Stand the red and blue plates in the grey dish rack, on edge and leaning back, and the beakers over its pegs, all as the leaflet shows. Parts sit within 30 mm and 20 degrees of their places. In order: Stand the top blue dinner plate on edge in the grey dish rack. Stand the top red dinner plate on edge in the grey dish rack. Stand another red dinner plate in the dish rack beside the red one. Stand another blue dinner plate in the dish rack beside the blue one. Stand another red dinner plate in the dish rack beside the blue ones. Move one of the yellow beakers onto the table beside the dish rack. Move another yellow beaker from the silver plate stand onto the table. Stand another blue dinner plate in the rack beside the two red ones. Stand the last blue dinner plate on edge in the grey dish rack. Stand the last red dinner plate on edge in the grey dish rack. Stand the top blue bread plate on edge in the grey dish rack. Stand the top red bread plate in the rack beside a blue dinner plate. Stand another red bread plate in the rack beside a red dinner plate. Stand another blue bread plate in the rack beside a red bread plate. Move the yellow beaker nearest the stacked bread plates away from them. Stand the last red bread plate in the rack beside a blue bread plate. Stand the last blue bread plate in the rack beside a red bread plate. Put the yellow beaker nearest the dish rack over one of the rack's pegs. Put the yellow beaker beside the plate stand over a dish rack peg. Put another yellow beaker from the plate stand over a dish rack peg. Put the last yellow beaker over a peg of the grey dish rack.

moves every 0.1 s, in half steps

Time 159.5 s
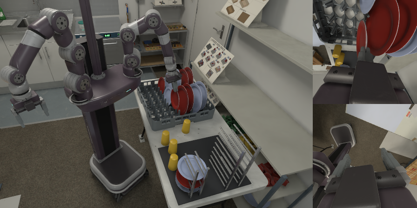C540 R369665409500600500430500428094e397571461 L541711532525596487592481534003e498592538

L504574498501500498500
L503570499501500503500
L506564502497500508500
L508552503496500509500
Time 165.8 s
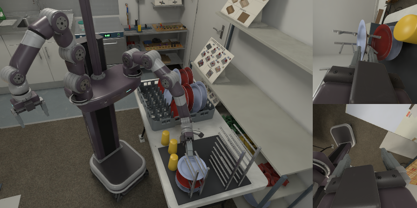C540 R369665409500600500430500428094e397571461 L553732410502524403499597524023e524659489

hold
L501500503
hold
hold
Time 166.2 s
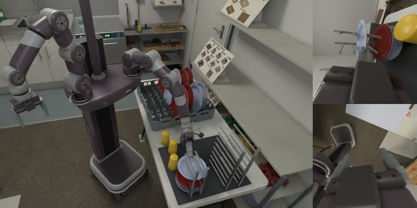C540 R369665409500600500430500428094e397571461 L553732410502524403500597524003e524659489

hold
L494490516
L490482534
L483480558498500499500
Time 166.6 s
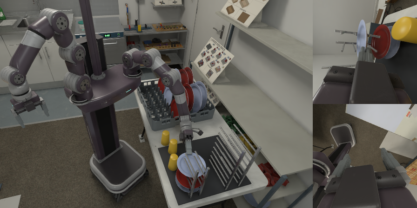C540 R369665409500600500430500428094e397571461 L552730414502525403499597525003e525656490

L477490578
L470494595
L469496604
L469496609501502498500
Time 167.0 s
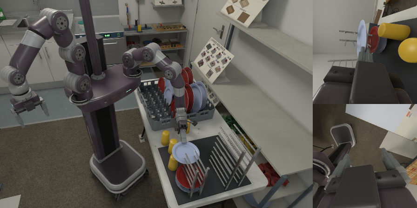C540 R369665409500600500430500428094e397571461 L547730431503525403500597525003e527650499

L469498612503506495500
L472494611508510491500
L476492612516512487500
L481488612519512482500
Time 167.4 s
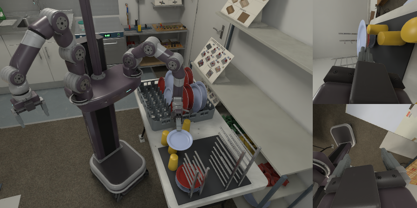C540 R369665409500600500430500428094e397571461 L541729457499533406509594533003e531643514

L484484612520514480500
L485480613520514480500
L487478614520514480500
L488478612520514477500
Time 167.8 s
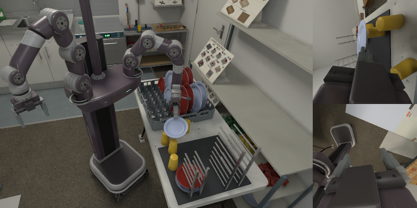C540 R369665409500600500430500428094e397571461 L539726478498546411524587544003e530631531

L487478609520512477500
L487476609520512477500
L488474612523512477500
L486476611523512477500
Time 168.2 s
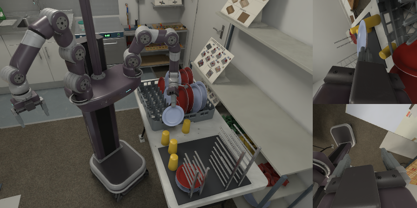C540 R369665410500600500430500428094e397571461 L536720504500560420543572555003e524619546

L485476610523512477500
L485476610523512477500
L485476610524512475500
L483476609525512476500
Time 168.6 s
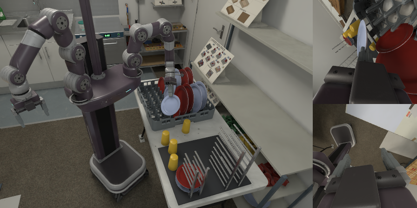C540 R369665410500600500430500428094e397571461 L533716524506571429557556560003e514608558

L482476610525512476500
L481476612526510479500
L479476611526510479500
L477476610529512478500
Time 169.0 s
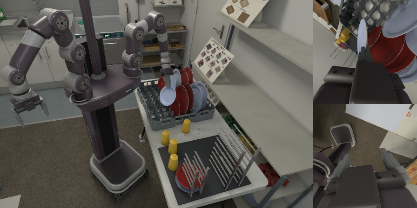C540 R369665410500600500430500428094e397571461 L529711547514580442569534564002e502600565

L476474612529512478500
L474474612529512481500
L472474611531512482500
L468476610533514483500
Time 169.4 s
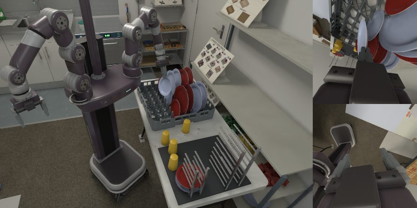C540 R369665410500600500430500428094e397571461 L522706573524589460578507562002e490594568

L464478608533516486500
L459484602532518488500
L456494596533520491500
L454508580529524495500
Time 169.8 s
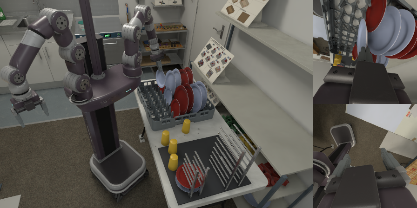C540 R368665410500600500430500428094e397571461 L514704594528593477585487550002e482592570

L456518562527526499500
L464524543522524500500
L473526526516520501500
L485518512
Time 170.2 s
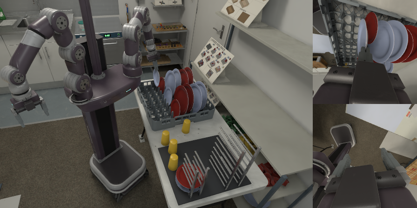C540 R368665410500600500430500428094e397571461 L507709602525596486592481534002e480595573

hold
hold
hold
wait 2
L496524499496502499500
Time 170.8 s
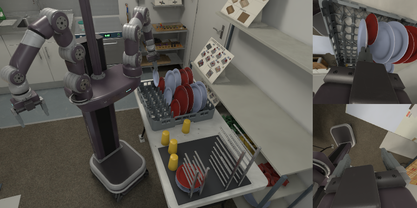C540 R368665410500600500430500428094e397571461 L506709602525596486592481534002e480596574

L493552500491502499500
Re500498500 L494570501491500499500e506562535
Re498498499 L499572502496500502500e508564524
L504566501499500509500
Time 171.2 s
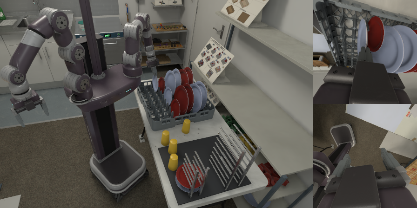C540 R368665410500600500430500428094e397571461 L505724602524595480593484534002e481607581

L510556499499500512500
L512540501498500511500
L509528501499500509521
L504514501
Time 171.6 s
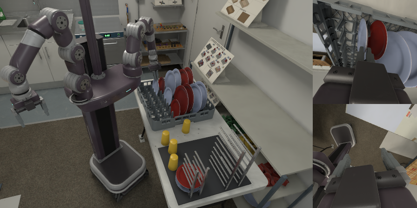C540 R369665410500600500430500428094e397571461 L507732603517596479594491534010e486614586

hold
hold
L501498498
hold
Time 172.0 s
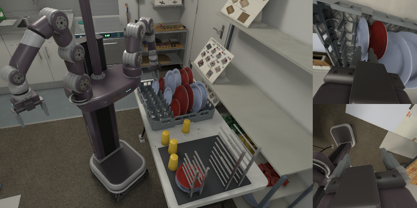C540 R368665410500600500430500428094e397571461 L507733603516596479594492534023e486615586

hold
hold
L495470504
L492444509500498500500
L498442503498486499500
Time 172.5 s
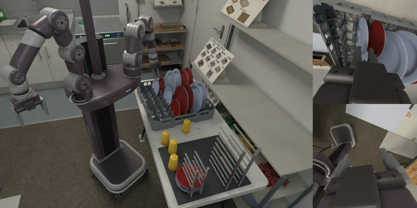C540 R369665410500600500430500428094e397571461 L507727604517596479593491535023e485610584

L509456489497472498500
L518468476496464499500
L522476467494462501500
L524484456493460500500
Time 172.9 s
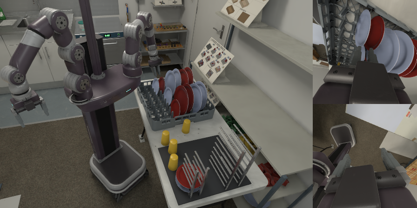C540 R368665410500600500430500428094e397571461 L509720600521596481583492555023e484604579

L526490450492460502504
L528496444491462503500
L528498439489464505504
L530502433489464505500
